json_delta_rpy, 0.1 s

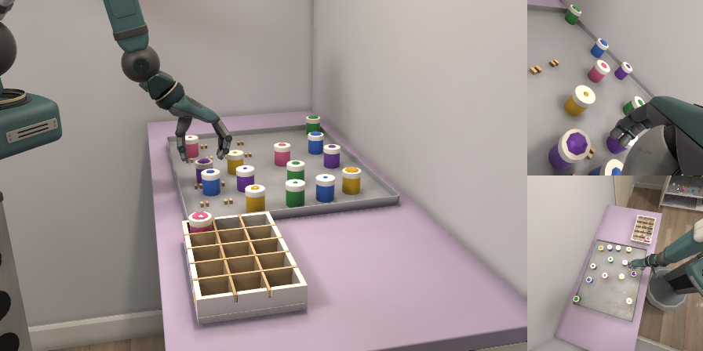R 350 -272 87, 0 0 -100, 71 -71 0, 62, tips 15 8 124, 21 85 125, 4 85 125. Base. Camera -596 -1022 504, 79 49 -37, 52 -85 -2

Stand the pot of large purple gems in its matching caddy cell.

{"arm": {"position": {"x": 7.0, "y": 5.2, "z": -0.2}, "rotation": {"roll": 0.0, "pitch": 0.1, "yaw": 1.2}}}
